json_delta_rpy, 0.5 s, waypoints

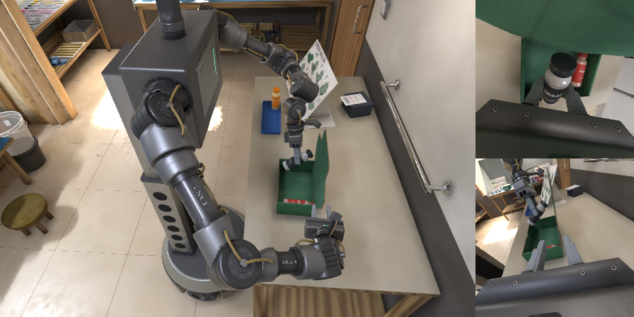R 515 -202 968, 0 95 -31, 100 0 1, 34. L 439 62 920, 17 -36 -92, -6 -93 35, 40. Base. Camera 368 -776 1821, -14 66 -74, 99 15 -5

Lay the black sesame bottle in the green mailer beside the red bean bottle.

{"right": {"position": {"x": -0.5, "y": -0.3, "z": 0.0}}, "left": {"position": {"x": 3.5, "y": -65.2, "z": -4.2}, "rotation": {"roll": 1.9, "pitch": 5.7, "yaw": 0.2}, "grip": 0.33}, "base": {"forward": -0.1, "left": 0.0, "turn_left": 0.0}}
